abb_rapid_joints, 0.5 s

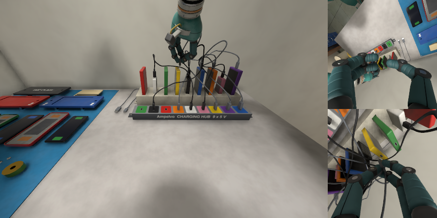R joints 89 36 -70 81 53 -76 15, 644 -65 193, 60 -2 -80, 50 79 35, 0, tips 0 -9 146, 12 7 147, -12 -6 142. L joints 93 61 -46 90 108 -103 -71, 470 166 368, 1 -29 -96, 60 77 -22, 15, tips 0 17 129, 12 -16 131, -12 -15 131. Torso joints 483. Base. Head 0 33. Camera 197 -1 259, 84 0 -54, 0 -100 0
T_ROB_R: MoveAbsJ [89.1,36.4,-69.8,81.4,53.4,-75.7,15.0], vmax, fine, tool0;
T_ROB_R: g_MoveTo 0.0;
T_ROB_R: Set_thumb [0.0,-8.5,145.7];
T_ROB_R: Set_index [11.5,6.6,146.6];
T_ROB_R: Set_middle [-11.5,-6.3,141.5];
T_ROB_L: MoveAbsJ [92.5,60.8,-46.1,89.7,108.2,-103.2,-70.8], vmax, fine, tool0;
T_ROB_L: g_MoveTo 15.5;
T_ROB_L: Set_thumb [0.0,17.0,129.3];
T_ROB_L: Set_index [11.5,-15.6,130.6];
T_ROB_L: Set_middle [-11.5,-15.5,130.6];
Set_torso [482.9];
Set_base [0.0,0.0,0.0];
Set_head [-0.1,33.0];

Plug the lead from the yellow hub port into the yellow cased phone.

T_ROB_R: MoveAbsJ [88.9,35.8,-69.9,80.9,52.5,-74.8,15.2], vmax, fine, tool0;
T_ROB_R: Set_thumb [0.0,23.7,124.0];
T_ROB_R: Set_index [11.5,-18.4,132.5];
T_ROB_R: Set_middle [-11.5,-19.4,133.3];
T_ROB_L: MoveAbsJ [92.2,61.2,-46.0,89.6,107.8,-104.2,-74.3], vmax, fine, tool0;
T_ROB_L: g_MoveTo 16.0;
T_ROB_L: Set_thumb [0.0,16.9,129.6];
T_ROB_L: Set_index [11.5,-15.7,130.9];
T_ROB_L: Set_middle [-11.5,-16.0,130.5];
Set_base [0.1,0.0,0.0];
